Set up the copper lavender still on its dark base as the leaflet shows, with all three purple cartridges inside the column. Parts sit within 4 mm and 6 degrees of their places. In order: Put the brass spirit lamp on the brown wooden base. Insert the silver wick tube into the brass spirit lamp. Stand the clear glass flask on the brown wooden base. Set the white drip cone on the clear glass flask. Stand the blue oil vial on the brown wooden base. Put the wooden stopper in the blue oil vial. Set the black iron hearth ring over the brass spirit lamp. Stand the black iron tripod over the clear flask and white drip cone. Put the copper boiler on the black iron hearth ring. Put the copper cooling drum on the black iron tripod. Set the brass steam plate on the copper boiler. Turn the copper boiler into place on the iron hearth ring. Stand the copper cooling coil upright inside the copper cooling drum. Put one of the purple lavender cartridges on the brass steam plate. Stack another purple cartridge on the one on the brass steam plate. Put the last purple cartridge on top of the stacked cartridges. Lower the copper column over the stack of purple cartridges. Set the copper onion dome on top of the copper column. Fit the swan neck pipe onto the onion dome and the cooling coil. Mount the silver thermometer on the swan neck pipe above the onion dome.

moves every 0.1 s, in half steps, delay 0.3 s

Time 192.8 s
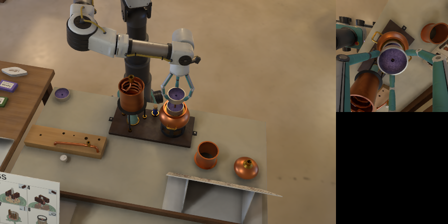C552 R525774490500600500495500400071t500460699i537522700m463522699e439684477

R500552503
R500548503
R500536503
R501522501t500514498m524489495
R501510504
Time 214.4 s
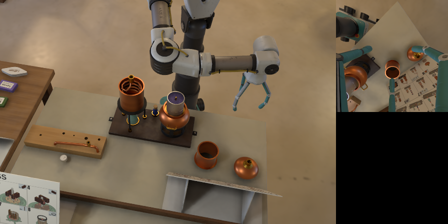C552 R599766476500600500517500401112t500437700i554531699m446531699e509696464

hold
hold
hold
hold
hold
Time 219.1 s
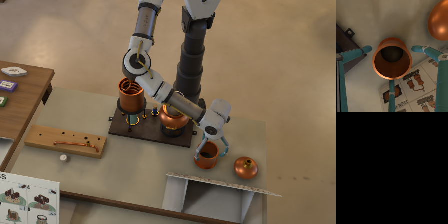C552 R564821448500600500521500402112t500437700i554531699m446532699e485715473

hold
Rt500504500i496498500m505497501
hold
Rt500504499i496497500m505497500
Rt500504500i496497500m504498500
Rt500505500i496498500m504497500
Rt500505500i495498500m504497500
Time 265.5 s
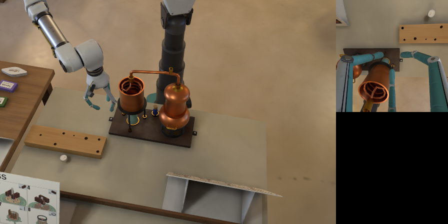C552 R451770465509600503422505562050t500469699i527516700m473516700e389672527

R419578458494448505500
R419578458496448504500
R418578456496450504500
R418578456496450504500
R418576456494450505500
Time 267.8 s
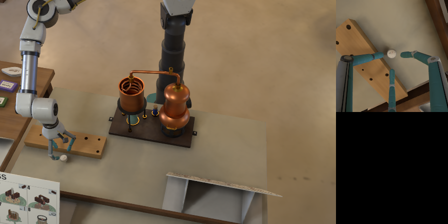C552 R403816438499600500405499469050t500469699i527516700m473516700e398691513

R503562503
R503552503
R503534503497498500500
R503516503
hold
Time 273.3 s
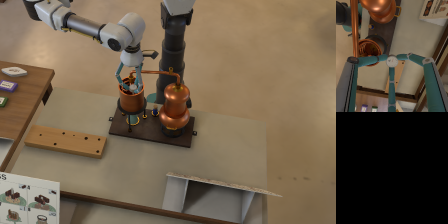C552 R482746475500600500458500409026t500481699i516510699m482510700e400679506

R603416551500476500500e593476418
R592426548500478500500e587452432
R581434542500480500500e574434447
R565446535500486500500e553440463
R550456527500488500500e540450476
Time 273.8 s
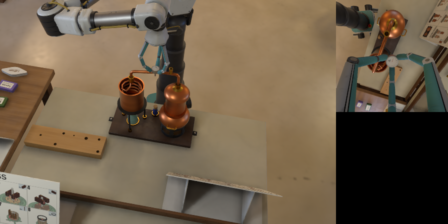C552 R504729484500600500474500404026t500481699i517509699m483510699e419679487

R532472519e522468488
Ri484494495m515493495e506482497
hold
R503496503501500499500
hold
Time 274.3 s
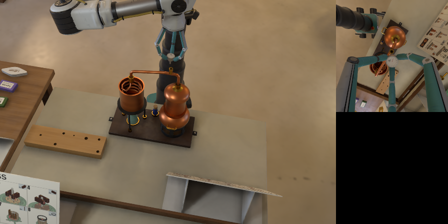C552 R516719490500600500484500401026t500481699i517509700m483510699e432668478

hold
R503514503503500500500
R503528503506500500500
R503540503507500499500
R503540503507500499500
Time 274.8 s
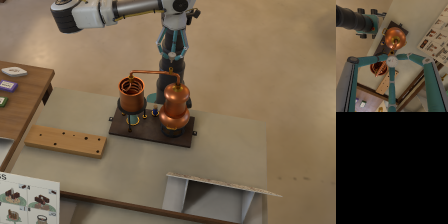C552 R517718491501600501484501401026t500482699i516510700m482510699e432668478

R503532503
R503524503
R503518503
R501516504
R501516504
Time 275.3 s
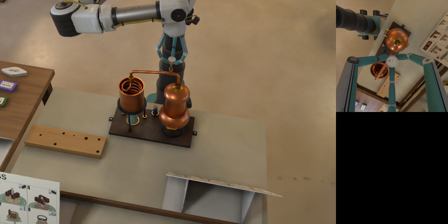C552 R517725491501600505485505401026t500482699i516510700m482510699e431672479

R501518504
R503522503
R503522503
hold
hold
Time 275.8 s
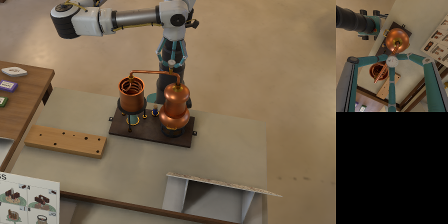C552 R517729491501600505485505401026t500482699i516510700m482510699e431674479

hold
hold
Rt500504499i492497498m508497498
Rt500499500i500500501m501500500
Ri501500500m499500500
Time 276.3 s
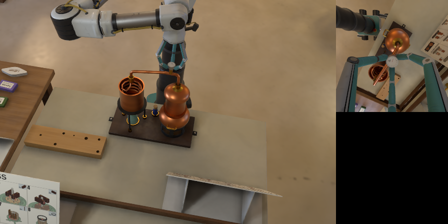C552 R517732491501600505485505401026t500481699i516510700m482510699e430675479

Rt500498500i501501500m499501500
Rt500498500i501501499m499501500
Rt500497500i502501500m498501500
Rt500492500i508504500m493504500
Rt500492500m494503500
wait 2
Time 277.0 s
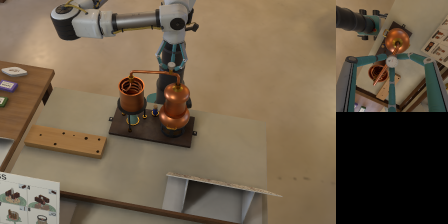C552 R517732491501600505485505401032t500478699i519511700m480512700e430675479

R500490503
R500476503
R497454503t500494501i505503500m495503500
R490434504t500489501i510506500m490506500
R467424503
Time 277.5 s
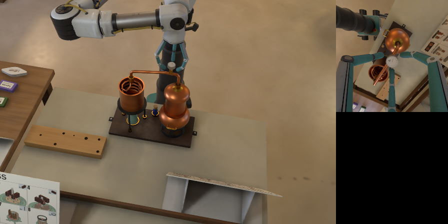C552 R517731491501600505485505401047t500470699i526515700m474515700e430675479

R434426499
R400438498e400476572
R376456499e378488595
R363472500e368496616
R360484500e370500630
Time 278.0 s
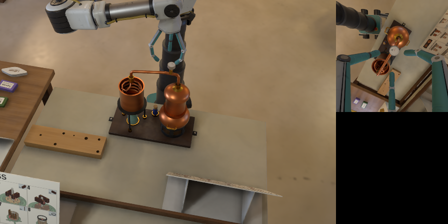C552 R509718490501600505484505401069t500459700i536521700m464521700e423669484

R366492500
R378494499
R398496500
R418496500
R443496501
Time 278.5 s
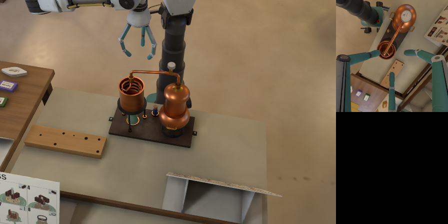C552 R482715490502600505485505401070t500459700i536521700m464521700e399669507

R469496502
hold
hold
hold
hold
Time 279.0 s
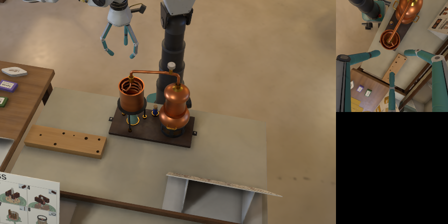C552 R470714489501600505485505401070t500459700i536521700m464521700e393669519

hold
hold
hold
hold
hold
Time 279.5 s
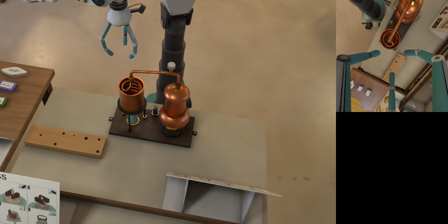C552 R470714489501600505485505401070t500459700i536521700m464521700e392669519

hold
hold
hold
hold
hold
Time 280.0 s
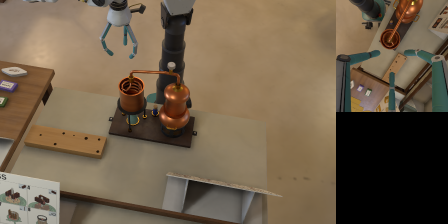C552 R470714489501600505485505401070t500459700i536521700m464521700e392669519

done
